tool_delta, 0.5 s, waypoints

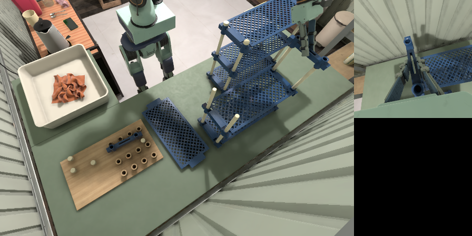R 559 548 566, 36 73 -58, -85 0 -53, 22. Base. Camera 1738, 1 91 41, 100 -1 0

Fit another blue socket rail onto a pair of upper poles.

R493499506500500500479
